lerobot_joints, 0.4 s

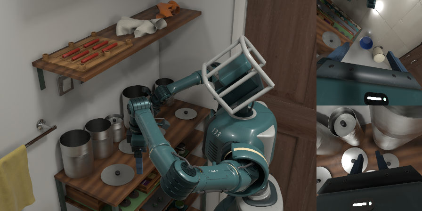R joints 94 86 -101 122 -127 70 71, 451 -430 120, 51 -26 -82, -46 -89 0, 36. L joints 126 44 -95 107 -59 102 -115, 379 171 329, 0 0 -100, 0 100 0, 110. Torso joints 393. Base. Camera 224 1253 1176, 7 -86 -50, -100 -7 -2
{"right_j1.pos": 93.5, "right_j2.pos": 85.7, "right_j3.pos": -101.0, "right_j4.pos": 121.8, "right_j5.pos": -126.6, "right_j6.pos": 69.6, "right_j7.pos": 71.4, "right_grip.pos": 33, "left_j1.pos": 126.1, "left_j2.pos": 43.8, "left_j3.pos": -94.6, "left_j4.pos": 107.0, "left_j5.pos": -58.7, "left_j6.pos": 101.7, "left_j7.pos": -114.5, "left_grip.pos": 100, "t1.pos": 392.6, "forward.pos": 0.0, "left.pos": 0.0, "turn_left.pos": 0.0}

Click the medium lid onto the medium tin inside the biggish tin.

{"right_j1.pos": 91.2, "right_j2.pos": 102.4, "right_j3.pos": -110.9, "right_j4.pos": 130.6, "right_j5.pos": -138.3, "right_j6.pos": 55.7, "right_j7.pos": 67.3, "right_grip.pos": 33, "left_j1.pos": 126.7, "left_j2.pos": 43.8, "left_j3.pos": -95.4, "left_j4.pos": 107.2, "left_j5.pos": -58.6, "left_j6.pos": 101.1, "left_j7.pos": -114.7, "left_grip.pos": 100, "t1.pos": 393.8, "forward.pos": 0.2, "left.pos": -0.1, "turn_left.pos": 0.0}
